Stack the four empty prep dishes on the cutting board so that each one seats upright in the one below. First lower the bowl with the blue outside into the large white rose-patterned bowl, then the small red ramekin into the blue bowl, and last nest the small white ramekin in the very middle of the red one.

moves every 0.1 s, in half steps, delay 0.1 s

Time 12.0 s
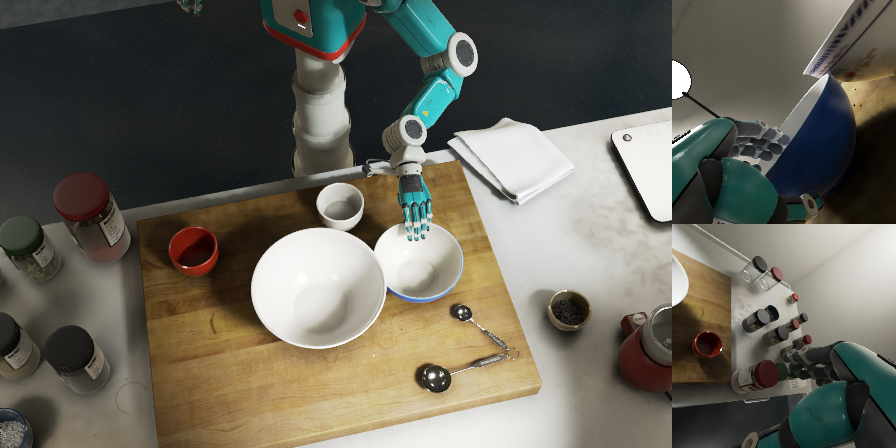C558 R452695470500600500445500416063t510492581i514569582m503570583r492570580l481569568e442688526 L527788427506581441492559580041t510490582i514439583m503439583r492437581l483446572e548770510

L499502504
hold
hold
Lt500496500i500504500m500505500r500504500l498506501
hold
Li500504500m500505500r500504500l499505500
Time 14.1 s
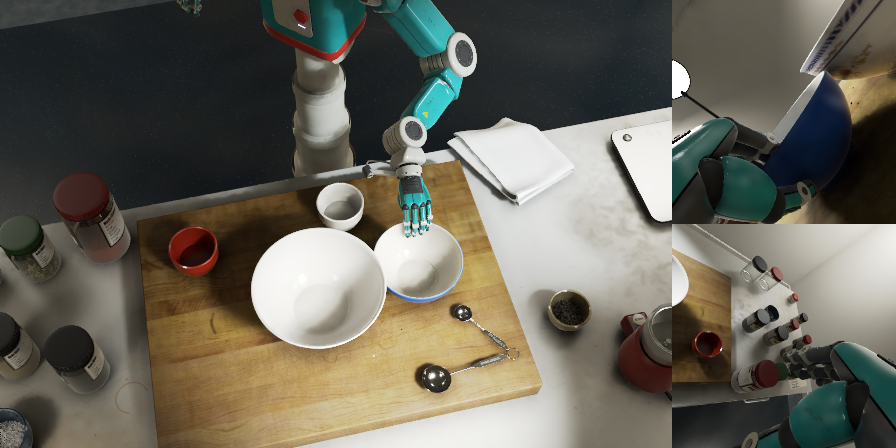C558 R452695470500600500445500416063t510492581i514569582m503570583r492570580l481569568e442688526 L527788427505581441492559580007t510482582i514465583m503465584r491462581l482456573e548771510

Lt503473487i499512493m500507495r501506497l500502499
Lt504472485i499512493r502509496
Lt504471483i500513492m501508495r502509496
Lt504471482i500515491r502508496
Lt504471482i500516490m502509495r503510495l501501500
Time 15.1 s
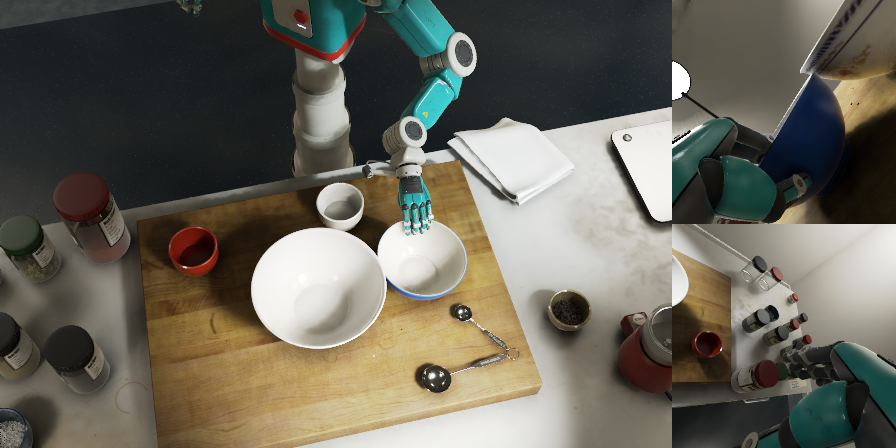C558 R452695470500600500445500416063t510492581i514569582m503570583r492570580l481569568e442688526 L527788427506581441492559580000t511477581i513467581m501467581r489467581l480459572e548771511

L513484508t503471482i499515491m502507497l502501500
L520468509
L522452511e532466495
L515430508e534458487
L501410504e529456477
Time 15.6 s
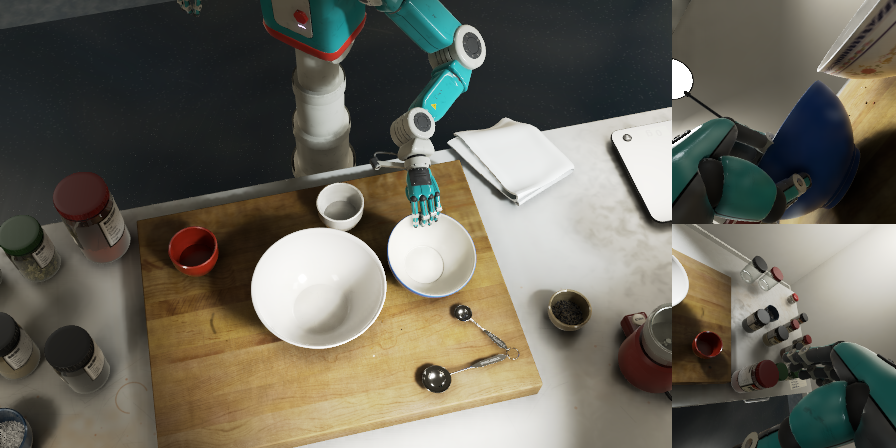C558 R453695470500600500445500416063t510492581i514569582m503570583r492570580l481569568e442688526 L531781428505581442492559581000t511477581i514467581m502469581r490469580l481460572e555764511

L486402500498504498500e523456466
L471404494496508499500t501471482m502504498r503505497e516456457
L447428484496516501500e504460445
L425456473494524501500t500471482r502507496l501501500e494460436
L412482469494528501500
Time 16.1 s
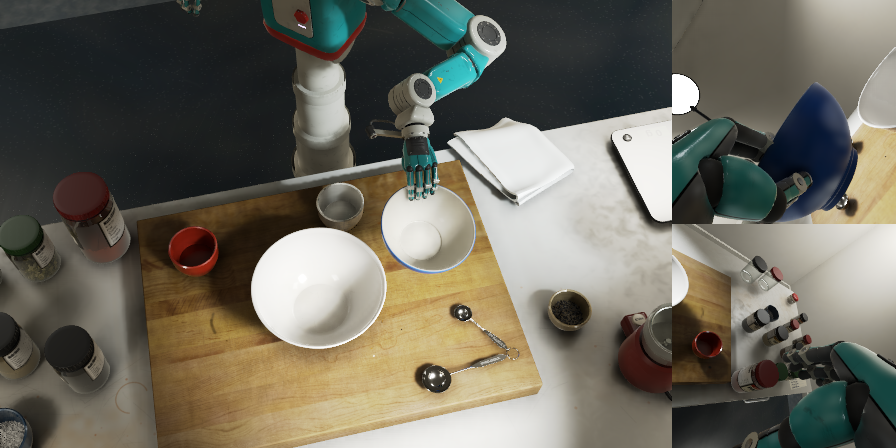C558 R452695470500600500445500416063t510492581i514569582m503570583r492570580l481569568e442688526 L522759425500580440499560580000t512477581i514467581m504468582r493469580l482460572e557752498

L410496467494528501500
L414502468494528501500
L419502470494528501500
L427500475494524501500
L438500481494520501500
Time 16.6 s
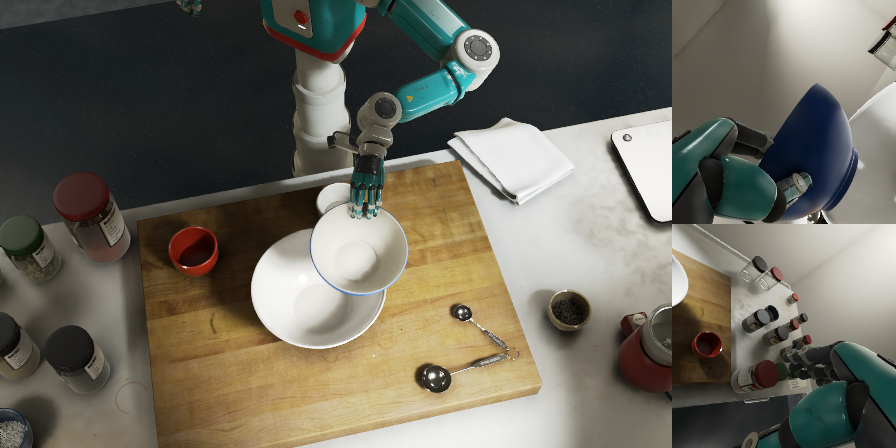C558 R452695470500600500445500416063t510492581i514569582m503570583r492570580l481569568e442688526 L500759416485578440518562576000t511477581i514467581m504468582r490469580l481461572e549749484

L456500489494514501500
L471498496496510501500
Li499514492r503508495l501501500
hold
L499498504t500471482r503510494
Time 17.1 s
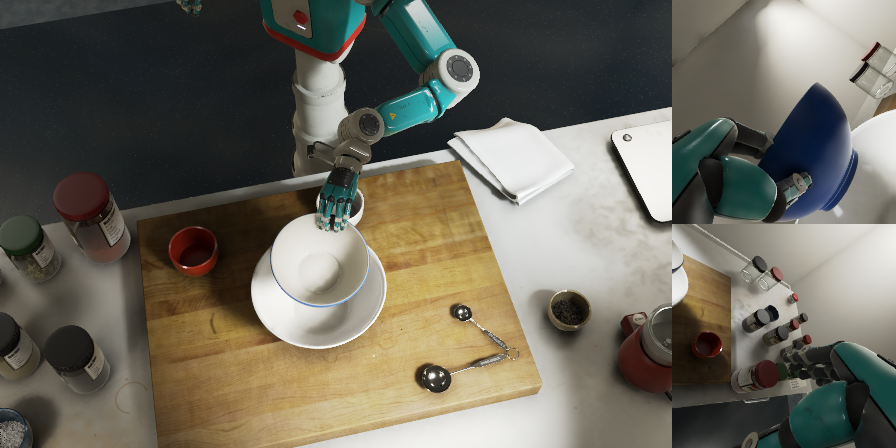C558 R452695470500600500445500416063t510492581i514569582m503570583r492570580l481569568e442688526 L491760413479577440525564573000t511477581i514466581m504468582r493469580l481461572e544752482

Lr500505496l501502500
hold
L501498504496500501500r500506495
L501504504496504499500t500472482r499504496l501502499
L501516504497508496500
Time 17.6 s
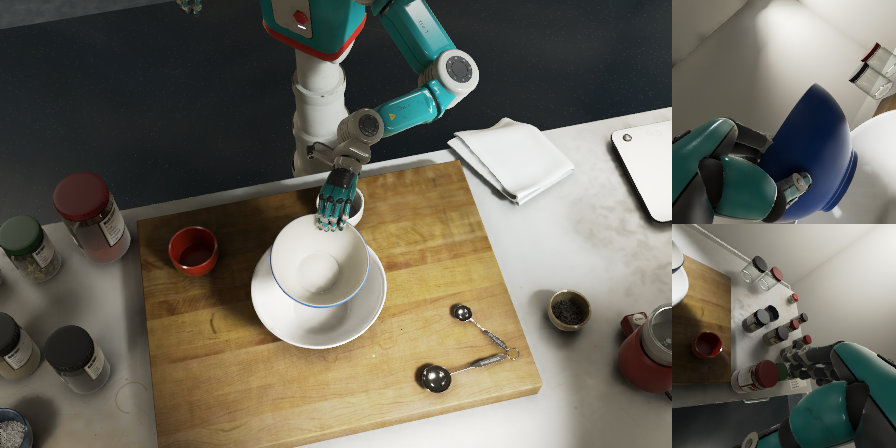C558 R452695470500600500445500416063t510492581i514569582m503570583r492570580l481569568e442688526 L491760412479576439525564572000t511476581i513466581m504468582r493469579l481462572e544753482

L502532502499512492500r502507496
L502544500499514490500t500472483r501506497
L502550500500516490500r500504497
L502550500506516489500
L502538500513510490500r502506496
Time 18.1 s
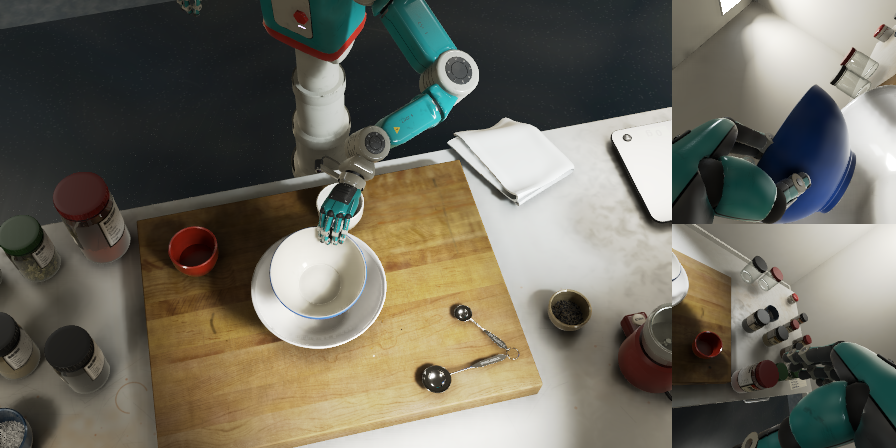C558 R452695470500600500445500416063t510492581i514569582m503570583r492570580l481569568e442688526 L491771412477579443539561569000t510476581i513466581m504468582r492468579l482463572e544754482

L500526500517504493500i499514493r501505497
L498520502522502497500
L498518502522500497500r499503498
L500516502519500495500r501504497
L500516502519500495500
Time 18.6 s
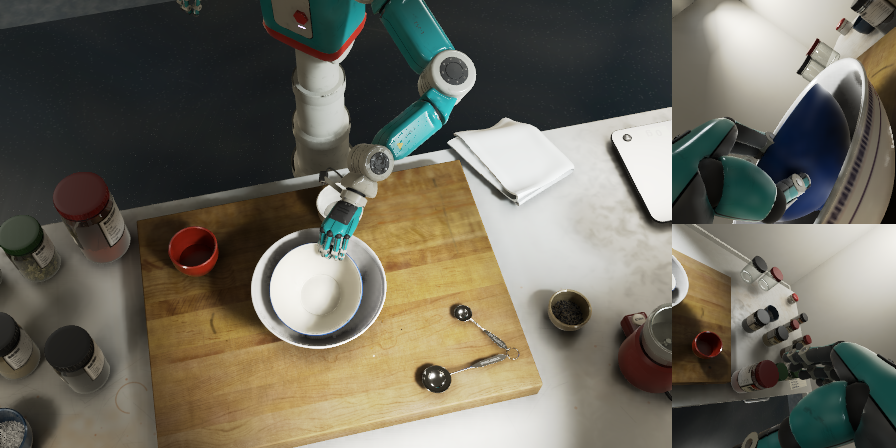C558 R452695470500600500445500416063t510492581i514569582m503570583r492570580l481569568e442688526 L492780411480589459544545578000t510476581i514466582m504468582r492468579l482462572e542750479

L500514502518500497500
L498516502518500497500
L498514500514500498500m499506496r500503498
L496510501510500499500
L498508502508500497500
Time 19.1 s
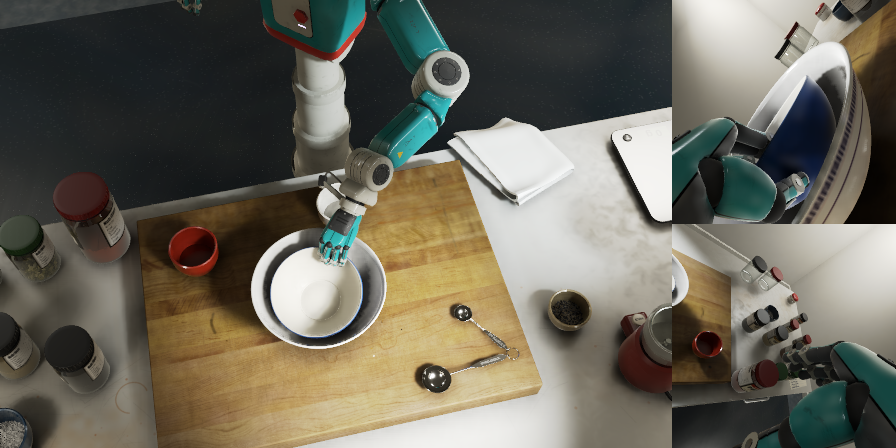C558 R452695470500600500445500416063t510492581i514569582m503570583r492570580l481569568e442688526 L492783411482595473545532583000t510476580i514466582m505467582r492467578l482463571e539749476

L501506504506500497500t502473484m498508496r500502499
L499502504504500499500
hold
Lm500505498l499501500
hold
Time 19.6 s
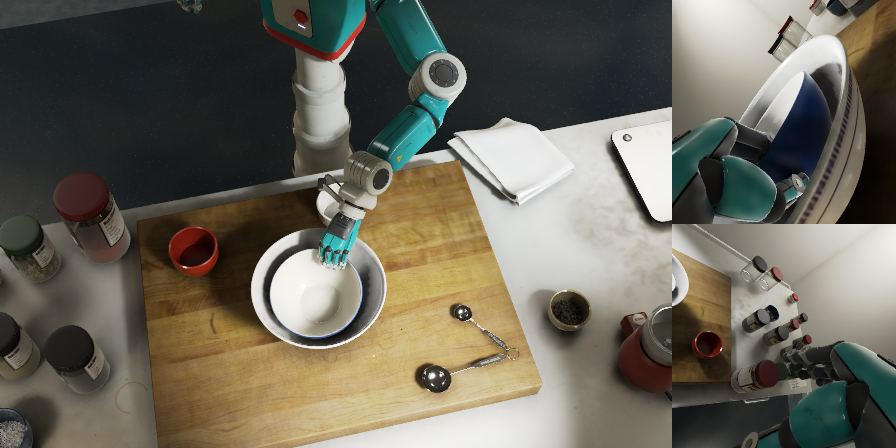C558 R452695470500600500445500416063t510492581i514569582m503570583r492570580l481569568e442688526 L492784411483596476545529584000t510476581i514466582m501467582r492467578l482464571e538749476

L499502504502500500500t501478489i499511495m501503499r500502499
L498502502t500492497i499504498m501501499r500501500
L498500500t500501500i501499500m500499500r500499500l500499500
L498496500t500503500i502498500m500498499r500497500l500497500
L498490502t500503500i501496500m499496500r500495500l500495500
L501476508i501497500
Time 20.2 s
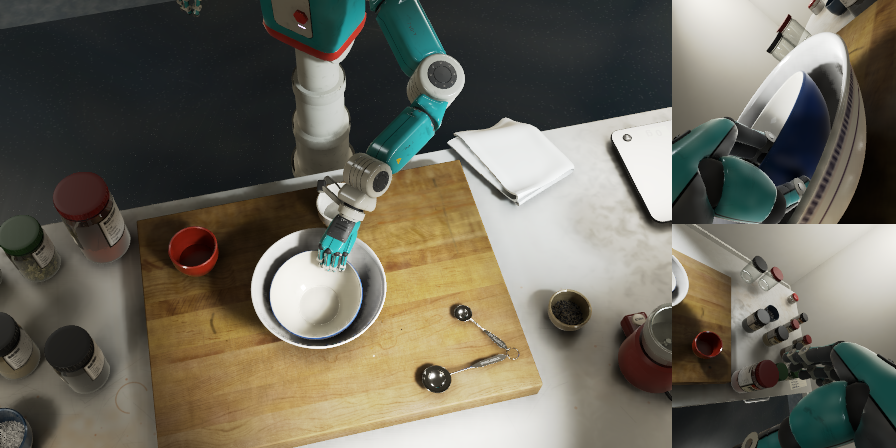C558 R452695470500600500445500416063t510492581i514569582m503570583r492570580l481569568e442688526 L491785410483596477545528584006t510480581i514464582m502465582r492465578l482462571e538749476

L502460516
L502438524
L494424527502498502500i500498500m500498499r500499500l500498500
L468436529507490509500t500498500m500496500r500498501
L437460528511482517500i499498500r500497501l500498500
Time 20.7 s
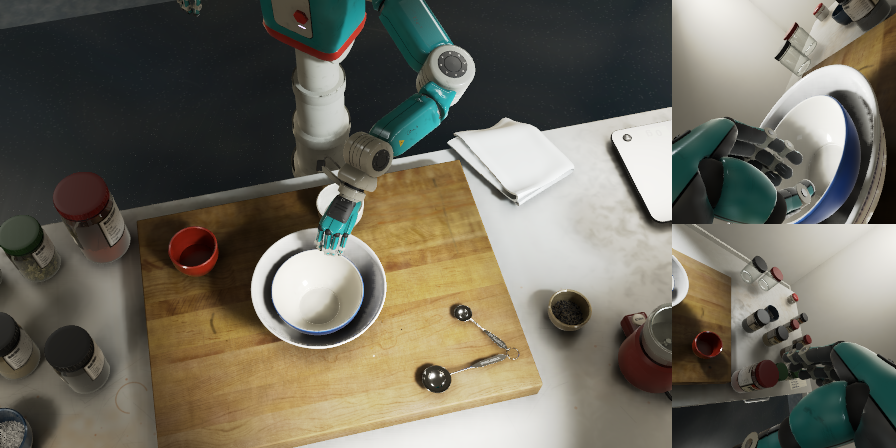C558 R452695470500600500445500416063t510492581i514569582m503570583r492570580l481569568e442688526 L491771414483596478544528585011t510481581i515460582m501461582r492461578l482458571e541744476

L418482522513478520500t500499501i499498501m501497501r500497501
L412498519515476522500t500500501r500498501
L410506520517474522500m501499500l500499501
L410508520517474522500r500499501
L410506520515476522500e422516490
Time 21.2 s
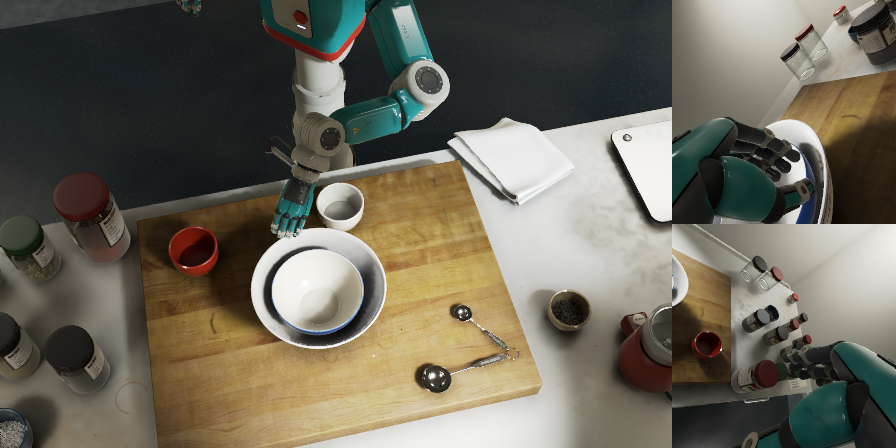C558 R452695470500600500445500416063t510492581i514569582m503570583r492570580l481569568e442688526 L468769419468594486519521596013t510481582i514458583m502457583r492458580l482456572e524751471

L412508519515476522500
L412508517515476522500
L412508517515476522500
L420506518513478520500
L430504517513480518500
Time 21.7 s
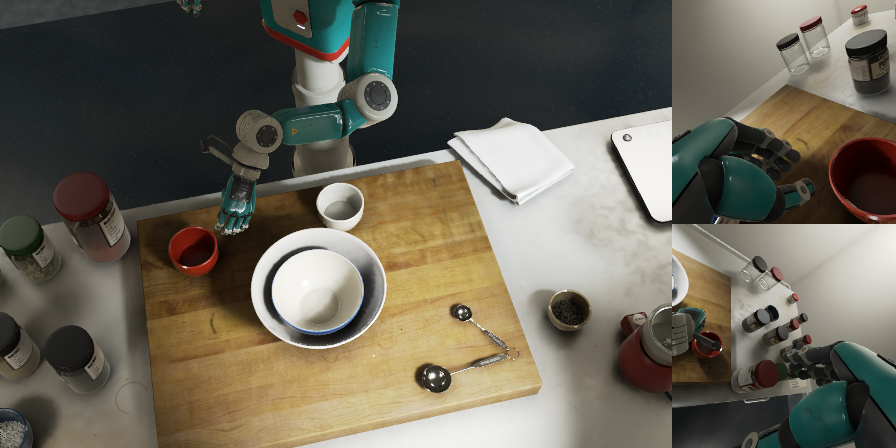C558 R452695470500600500445500416063t510492581i514569582m503570583r492570580l481569568e442688526 L444771423453588491494507600013t510481582i514458583m502457583r492457581l482456572e503753472

L449502514510486513500
L469502511505490507500
L487500506
L497498505500500502500
hold
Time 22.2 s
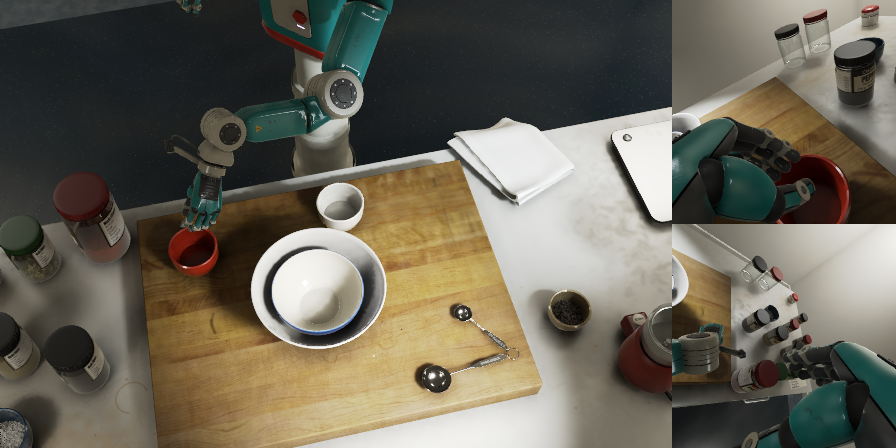C558 R452695470500600500445500416063t510492581i514569582m503570583r492570580l481569568e443688526 L434772425447584491484500599013t510481582i514458583m502457583r492457581l482456572e495753474

hold
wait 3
L503498504
hold
hold
hold
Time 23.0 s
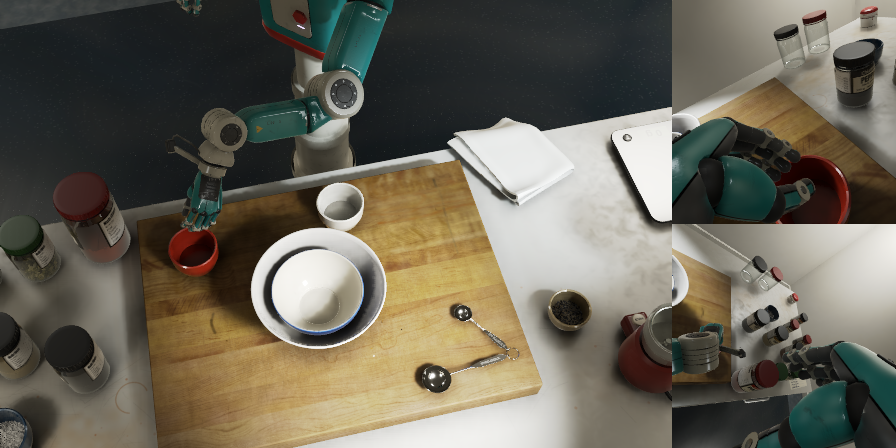C558 R452695470500600500445500416063t510492581i514569582m503570583r492570580l481569568e443688526 L434772424446584491484500599013t510481582i514458583m502457583r492457581l482456572e496753474

Lt500502500i500497500
Lt500511501i500485500m500492501r500497500l500499500
Lt500528498i500469495m500477499r500485501l499492500
Lt498536492i500465491m500463493r500470497l497479496
Lt499532487i500470487m501467490r500465491l498468487
Lt501519489m501477489r500471488l498472485
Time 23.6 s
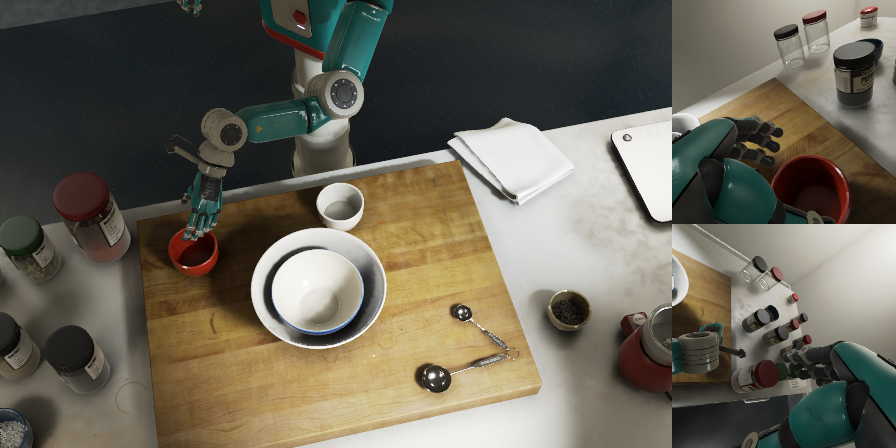C558 R452695470500600500445500416063t510492581i514569582m503570583r492570580l481569568e443688526 L434772425446584491484500599063t509516577i514420576m502423578r491430579l479435569e496753474

Lt501509493l500484488
Lt501503497m500495496r500492494l501493493
Ll501496495
L501504504
L500512500
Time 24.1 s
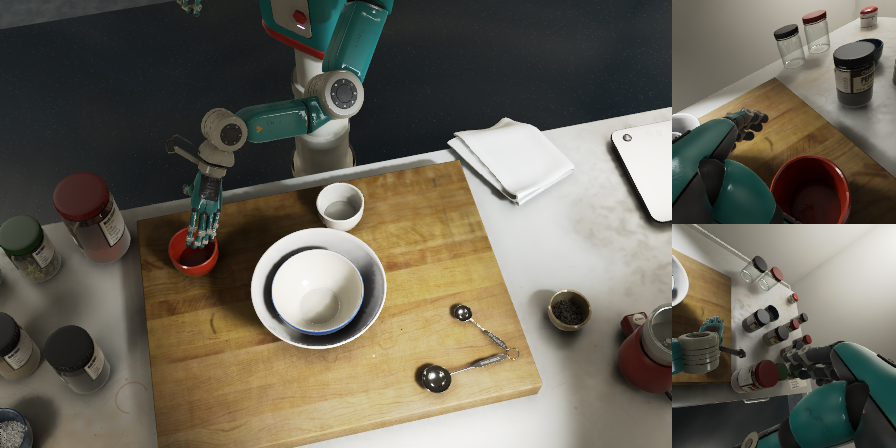C558 R452695470500600500445500416063t510492581i514569582m503570583r492570580l481569568e443688526 L434772424446584491484500599063t510524570i514413570m503412571r491413568l480417555e496753474

L497524496500498500500
L495540495
L497552494
L500552498
L500546502
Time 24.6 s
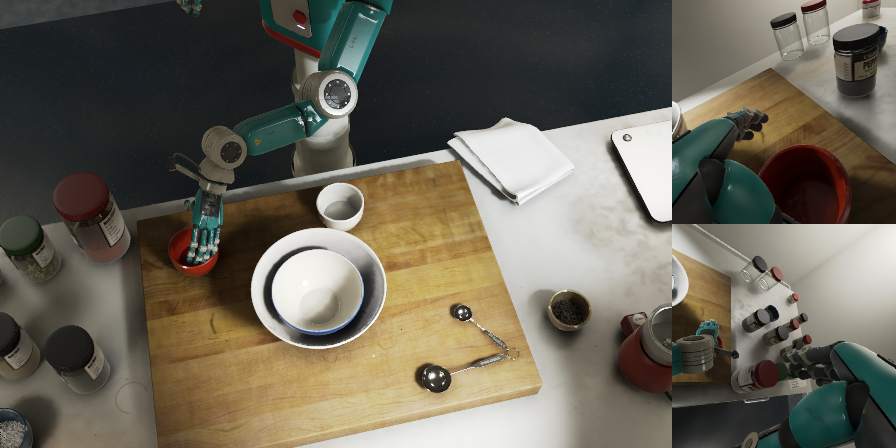C558 R452695470500600500445500416063t510492581i514569582m503570583r492570580l481569568e443688526 L433783422446584491483500599063t510524570i514413570m503412571r491412568l479417554e493755476

L501536506
L503526506
L501516506
L501508506
hold
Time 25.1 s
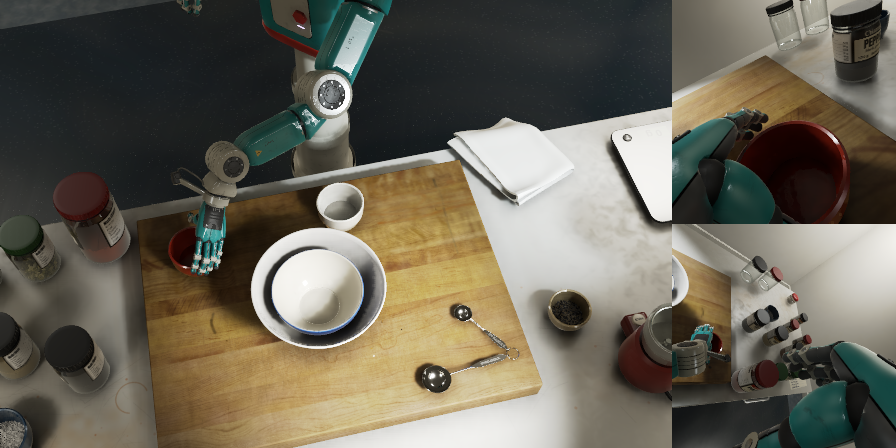C558 R452695470500600500445500416063t510492581i514569582m503570583r492570580l481569568e443688526 L433790422446584491483500599063t510524570i514413570m503412571r491412568l479417554e491756478

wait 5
L503496506
hold
hold
hold
Lt500496504i500504504m500505504r500505504l501504505
hold
Li500505504m500505504r500504504l501504505
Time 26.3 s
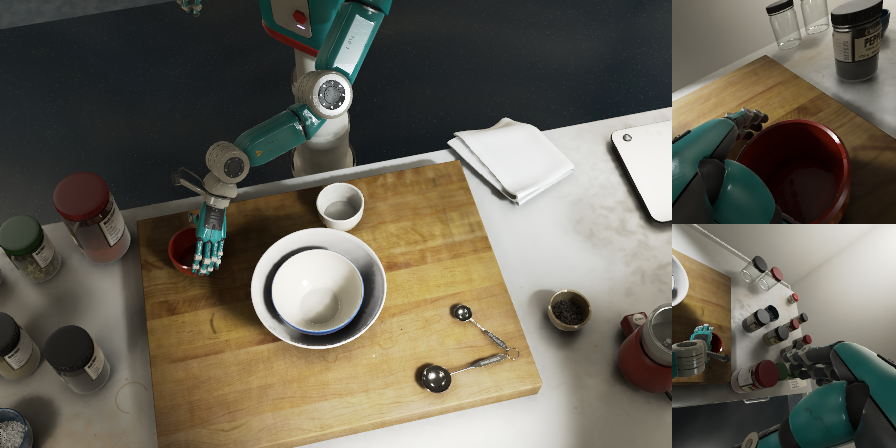C558 R452695470500600500445500416063t510492581i514569582m503570583r492570580l481569568e443688526 L433790422446584491483500599063t510523572i514415572m503414573r491415570l480418556e491756478

Lt500498502i500507505m500505504r500504503l501504504
Li500508505m500505504r500505503l501505504
Li500502501m500505504r500505503l501504504
Lt500503497m500506503r500504503l500505504
Lm500506503r500504503l500505504
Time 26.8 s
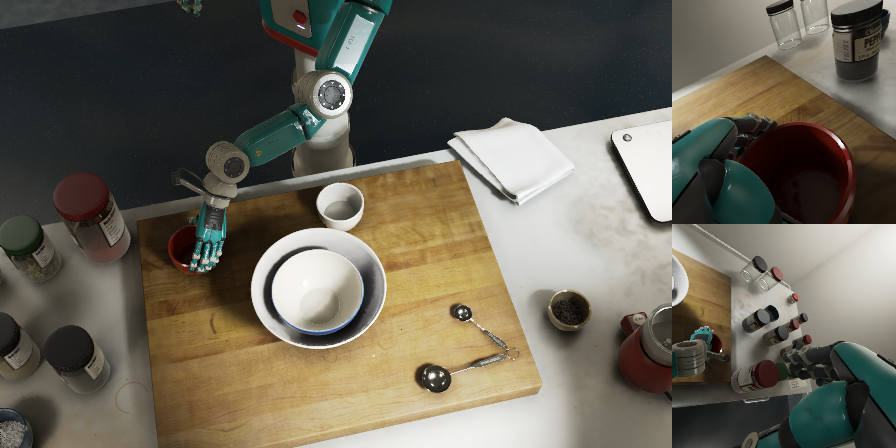C558 R452695470500600500445500416063t510492581i514569582m503570583r492570580l481569568e443688526 L433790422446584491483500599063t510520575i514421577m503422579r492422575l482425563e491756478

Lt500501499i500502501m500501500r500506504
Lt500493504i500505502m500502500
Lt500487507i500508504m500503500
Lt501481508i500510504m500506501
Lt501484506i500509503
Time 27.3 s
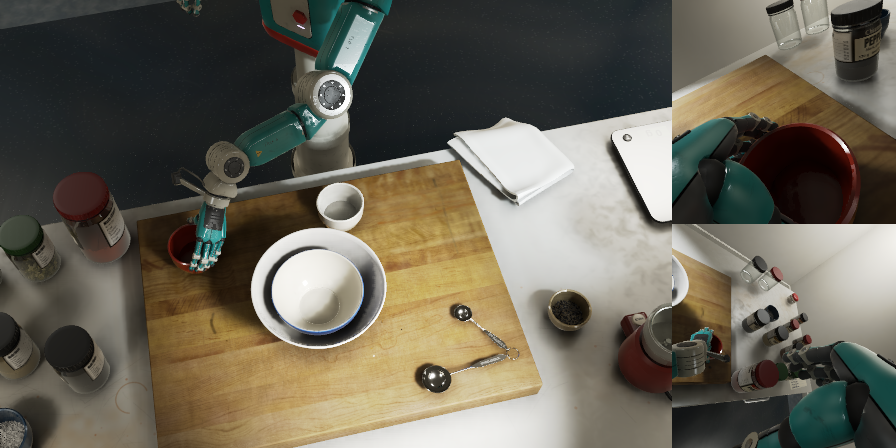C558 R452695470500600500445500416063t510492581i514569582m503570583r492570580l481569568e443688526 L433790422446584491483500599063t510516577i514424578m503425579r492427579l482430566e491756478

Lt500482506i499512504m500509503r500505501l500502502
Li499512504r500506501
L501496506i499512504m500509502l500503502
L501490506t499482505r501503501
L501480506r501502501
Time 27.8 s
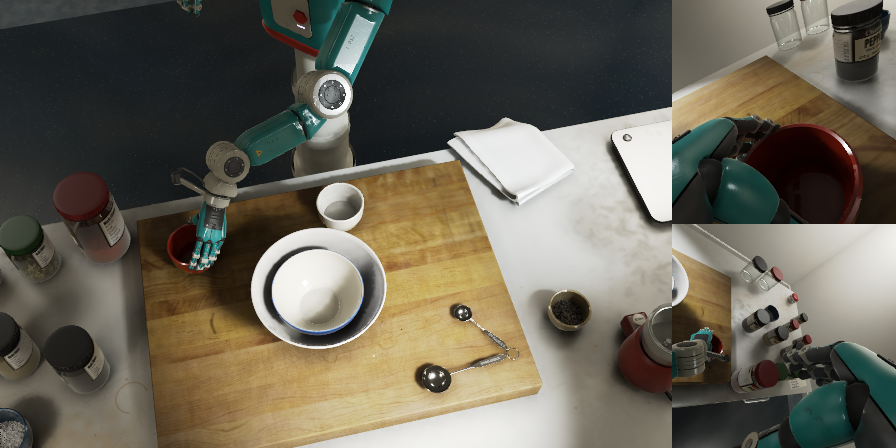C558 R452695470500600500445500416063t510492581i514569582m503570583r492570580l481569568e443688526 L433790422446584491483500599063t510516578i514426579m502427581r491429579l482433568e491756478

L501464506
L503444506r501504501
L507426505e509474482
L511410504500498500500e511466478
L528408498500494500500
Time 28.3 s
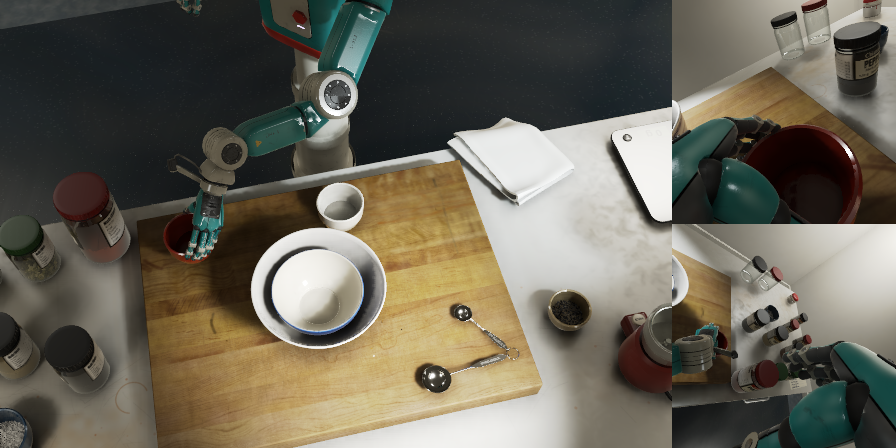C558 R452695470500600500445500416063t510492581i514569582m503570583r492570580l481569568e442688526 L433779422446584491483500599063t510515578i514426579m502426581r491429580l482433569e494754475

L555422492500488500500
L581450486498482500500t498483504i498511503m502508501r501505501
L597478483500480500500
L602494480500478500500
L604500478500478500500
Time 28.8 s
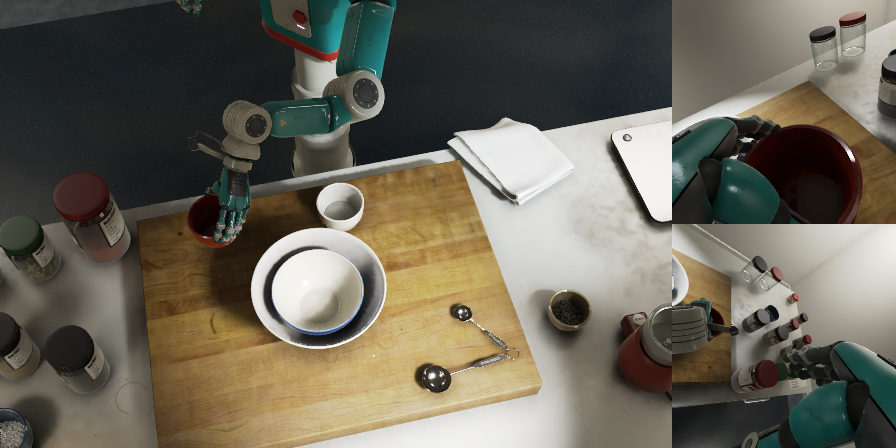C558 R452695470500600500445500416063t510492581i514569582m503570583r492570580l481569568e442688526 L453763418448584483470500595063t510514578i514426579m503426581r491429580l482433569e510752470

L602502480500478500500t498485504m501509502
L602500480500478500500e563496503
L602500480500478498500e561490505
L600500481500478500500
L590500482500480500500
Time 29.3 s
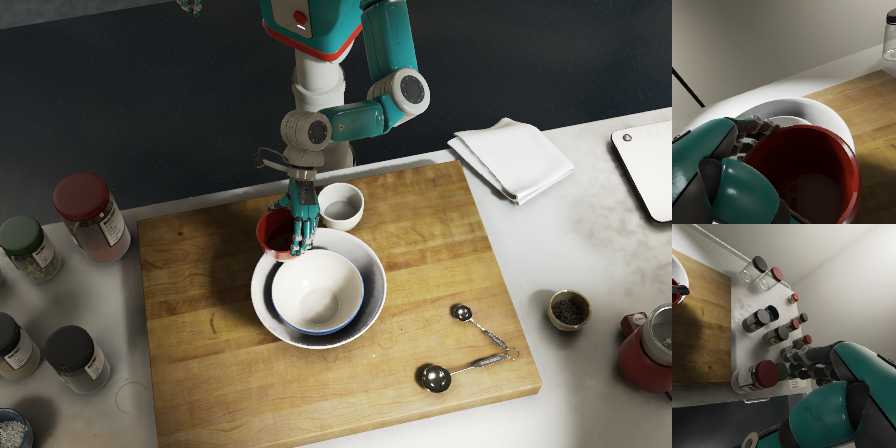C558 R452695470500600500445500416063t510492581i514569582m503570583r492570580l481569568e442688526 L478764412452584474453500588063t510515578i514426579m503426581r491429580l482433569e524751471

L577500484500482500500
L555500490500488500500
L538500496500492498500t497486503m502509501r501506502
L522498501
L509498503500498500500
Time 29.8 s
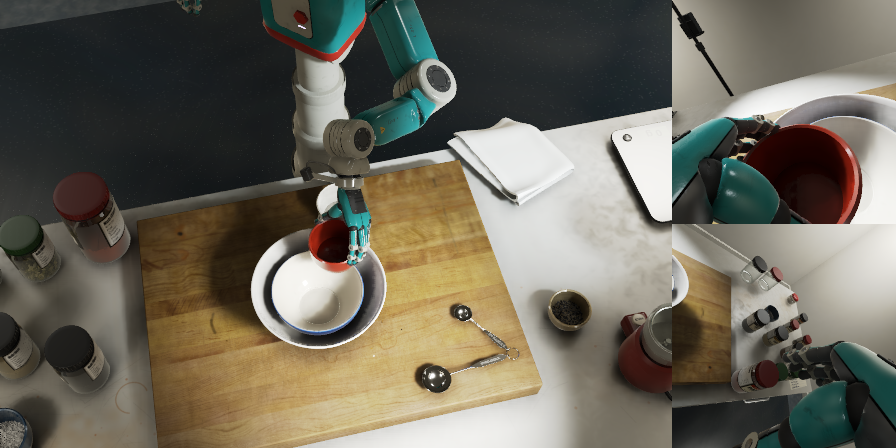C558 R452695470500600500445500416063t510492581i514569582m503570583r492570580l481569568e442688526 L496764407456584468441500581063t510515578i514426579m503426581r491429580l482433569e534750474

Lr501508502
hold
hold
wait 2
L497498505
Lt497488503r501508502
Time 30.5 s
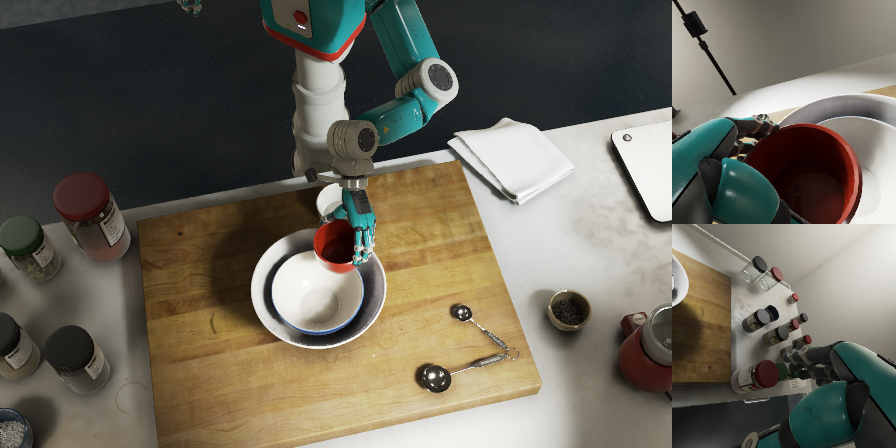C558 R452695470500600500445500416063t510492581i514569582m503570583r492570580l481569568e442688526 L497764407456584468440500580063t510514578i514425579m503426581r491429580l482433569e534750474

hold
L501498504
hold
L500498502
L494500499
L487502492498500500500
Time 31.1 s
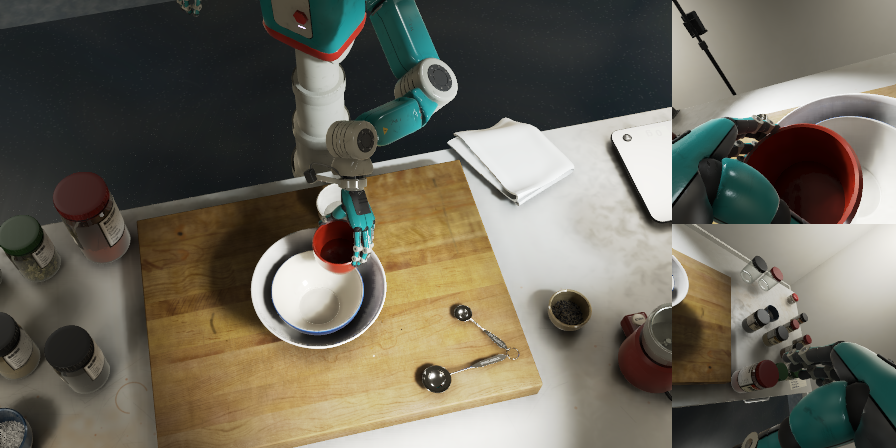C558 R452695470500600500445500416063t510492581i514569582m503570583r492570580l481569568e442688526 L497764406456584468440500580063t510515578i514426579m503426581r491429580l482433569e533750474

L479506479
L471512470
L467524467
L467536469498500498500
L479546481
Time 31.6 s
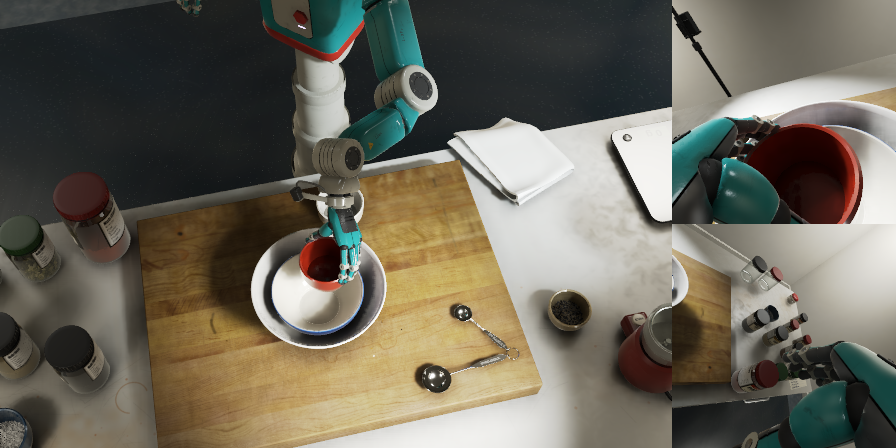C558 R452695470500600500445500416063t510492581i514569582m503570583r492570580l481569568e442688526 L490769399456584467440500580063t510515578i514426579m503427581r491429580l482433569e521750470

L491550493
L498546502
L501540504
L501530506
L499522506
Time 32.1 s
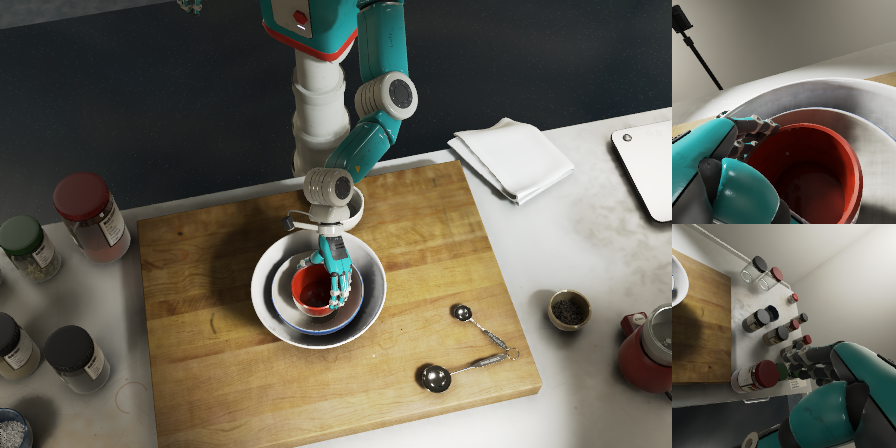C558 R452695470500600500445500416063t510492581i514569582m503570583r492570580l481569568e442688526 L488782396456584467440501580063t510515578i514426579m503427581r491429580l482433569e517754471

L499516506
L501514506
L501510506t498488503r502509502
L501506506
hold
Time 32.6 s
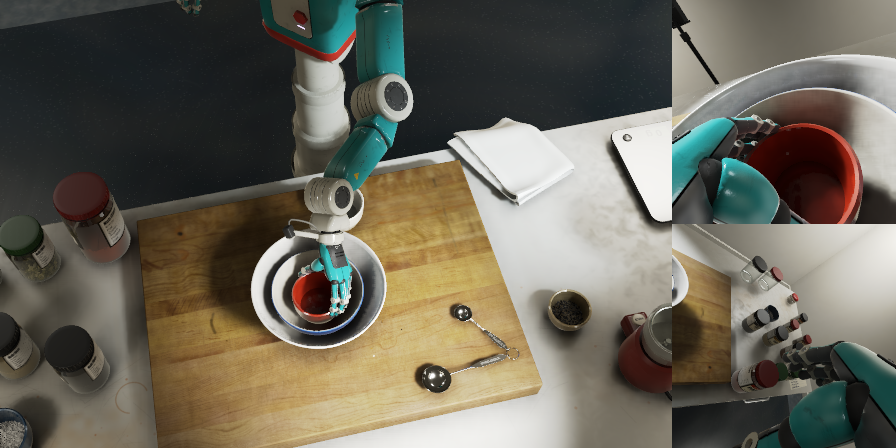C558 R452695470500600500445500416063t510492581i514569582m503570583r492570580l481569568e442688526 L488786396456584466440501580063t510515578i514426579m503427581r492429580l482433569e515755472

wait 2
L499498506t499490503i498509502m500507501r500506502
L499496506t499497501i499503501m500502501r500502501
Lt500501499i500499499m500499499r500499499l500499500
L499494508t499503498i500497498m501497498r500497498l500497498
L499492508t499505497i500495497m501495497r501495497
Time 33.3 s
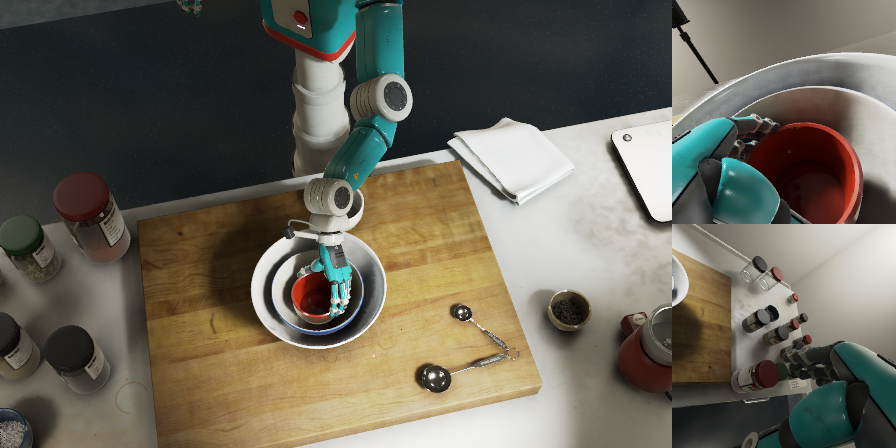C558 R452695470500600500445500416063t510492581i514569582m503570583r492570580l481569568e442688526 L488786396457584466440501580063t511516577i514424578m503425580r492428580l482433568e516755472

L499492508t500506495i500492495m500492494r501489492l500490492
L499492506t499503497i500496497m499494496r500492494
L499488506m499497498
L499476506t499499501l499496497
L499458508t500499501
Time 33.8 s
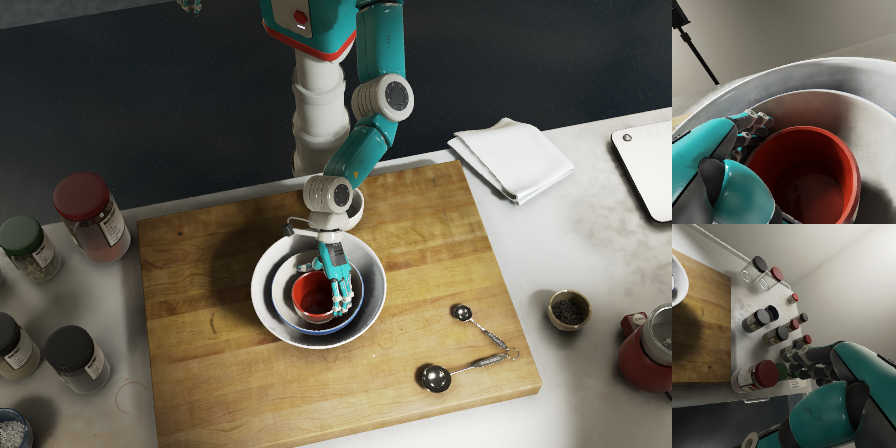C558 R452695470500600500445500416063t510492581i514569582m503570583r492570580l481569568e442688526 L487784396457584466440501580063t510521573i514418574m503417575r492418573l482425562e516754472

L500434514l499497497e517478491
L504420524
L510438555
L516466591
L519490610
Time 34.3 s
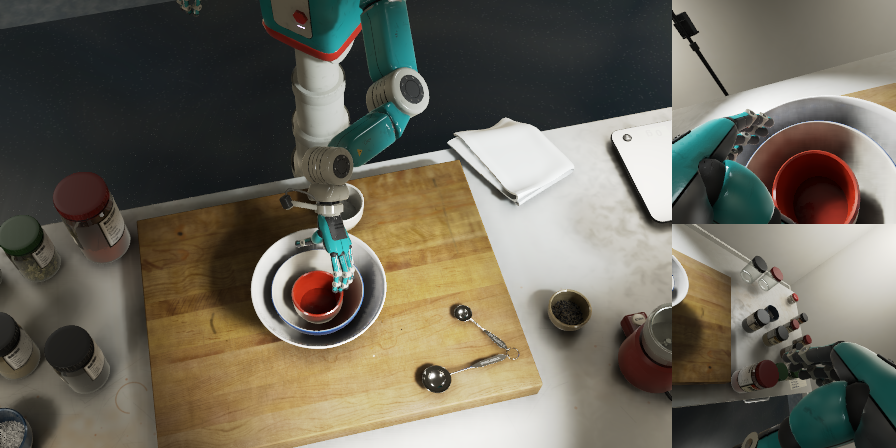C558 R452695470500600500445500416063t510492581i514569582m503570583r492570580l481569568e442688526 L489769404457584466440501580063t510520574i514418574m503418575r492418573l481422560e529752473

L519504614
L517510615502500502500
L517510613e562482533
L516508605e555474528
L516508591e542472522
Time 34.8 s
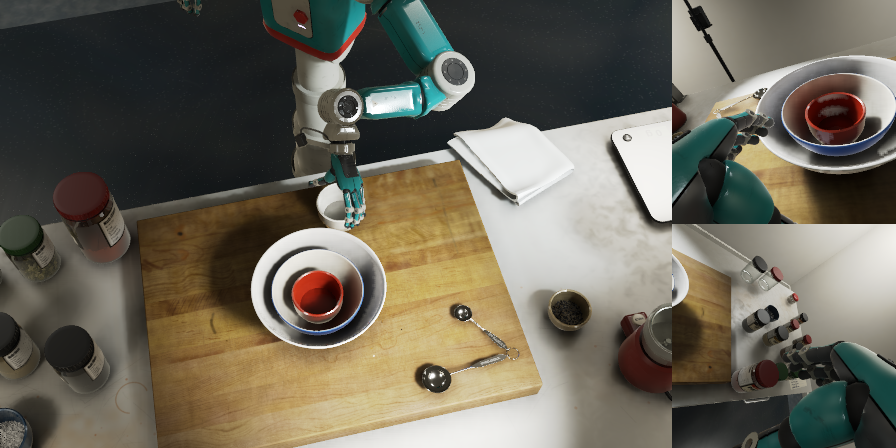C558 R452695470500600500445500416063t510492581i514569582m503570583r492570580l481569568e442688526 L494770433456583466440501580063t510520574i514418574m503418575r492418573l481422560e547750483

L510506567l500499499
L507504545
L504502524
hold
hold
